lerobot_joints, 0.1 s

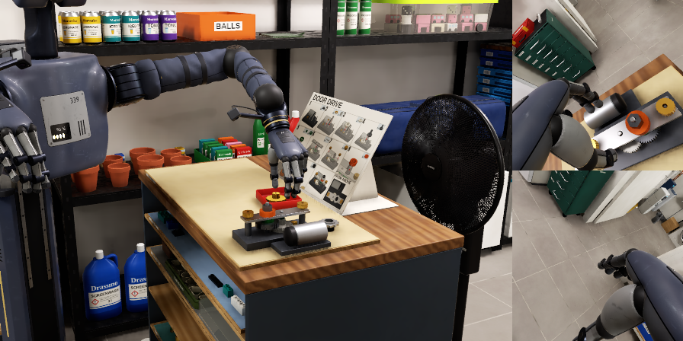R joints 3 114 15 121 97 -62 39, 454 -354 306, 0 0 -100, 100 0 0, 96, tips 15 -12 123, 21 106 124, 4 106 125, -13 107 122, -28 104 102. L joints 109 62 -115 106 84 -44 19, 560 258 140, 0 0 -100, -88 48 0, 61, tips 15 -9 124, 24 -85 125, 7 -85 125, -10 -40 66, -22 -39 59. Torso joints 662. Base. Camera 1283 -883 590, -55 78 -29, 82 58 0
{"right_j1.pos": 2.9, "right_j2.pos": 113.7, "right_j3.pos": 14.6, "right_j4.pos": 120.6, "right_j5.pos": 97.0, "right_j6.pos": -61.9, "right_j7.pos": 38.9, "right_grip.pos": 100, "right_thumb_x.pos": 14.9, "right_thumb_y.pos": -12.0, "right_thumb_z.pos": 123.1, "right_index_x.pos": 21.1, "right_index_y.pos": 105.6, "right_index_z.pos": 124.2, "right_middle_x.pos": 3.9, "right_middle_y.pos": 106.3, "right_middle_z.pos": 125.3, "right_ring_x.pos": -12.5, "right_ring_y.pos": 106.7, "right_ring_z.pos": 121.6, "right_little_x.pos": -28.2, "right_little_y.pos": 104.4, "right_little_z.pos": 102.2, "left_j1.pos": 108.7, "left_j2.pos": 62.2, "left_j3.pos": -115.0, "left_j4.pos": 106.4, "left_j5.pos": 84.2, "left_j6.pos": -44.0, "left_j7.pos": 19.1, "left_grip.pos": 63, "left_thumb_x.pos": 14.6, "left_thumb_y.pos": -8.9, "left_thumb_z.pos": 124.3, "left_index_x.pos": 24.0, "left_index_y.pos": -84.6, "left_index_z.pos": 125.3, "left_middle_x.pos": 6.6, "left_middle_y.pos": -84.9, "left_middle_z.pos": 125.5, "left_ring_x.pos": -9.8, "left_ring_y.pos": -40.2, "left_ring_z.pos": 65.9, "left_little_x.pos": -21.8, "left_little_y.pos": -39.4, "left_little_z.pos": 59.2, "t1.pos": 661.8, "forward.pos": 0.0, "left.pos": 0.0, "turn_left.pos": 0.0}

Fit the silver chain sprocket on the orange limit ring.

{"right_j1.pos": 2.9, "right_j2.pos": 113.5, "right_j3.pos": 14.4, "right_j4.pos": 120.7, "right_j5.pos": 96.7, "right_j6.pos": -61.8, "right_j7.pos": 39.0, "right_grip.pos": 100, "right_thumb_x.pos": 14.9, "right_thumb_y.pos": -12.0, "right_thumb_z.pos": 123.1, "right_index_x.pos": 21.1, "right_index_y.pos": 105.6, "right_index_z.pos": 124.3, "right_middle_x.pos": 3.9, "right_middle_y.pos": 106.3, "right_middle_z.pos": 125.3, "right_ring_x.pos": -12.6, "right_ring_y.pos": 106.7, "right_ring_z.pos": 121.6, "right_little_x.pos": -28.2, "right_little_y.pos": 104.3, "right_little_z.pos": 102.2, "left_j1.pos": 106.3, "left_j2.pos": 62.5, "left_j3.pos": -115.6, "left_j4.pos": 95.7, "left_j5.pos": 94.4, "left_j6.pos": -41.4, "left_j7.pos": 2.9, "left_grip.pos": 64, "left_thumb_x.pos": 14.7, "left_thumb_y.pos": -8.4, "left_thumb_z.pos": 124.3, "left_index_x.pos": 24.0, "left_index_y.pos": -84.9, "left_index_z.pos": 125.3, "left_middle_x.pos": 6.6, "left_middle_y.pos": -85.2, "left_middle_z.pos": 125.5, "left_ring_x.pos": -9.8, "left_ring_y.pos": -40.3, "left_ring_z.pos": 65.8, "left_little_x.pos": -21.6, "left_little_y.pos": -39.4, "left_little_z.pos": 59.3, "t1.pos": 663.3, "forward.pos": 0.1, "left.pos": 0.0, "turn_left.pos": 0.0}
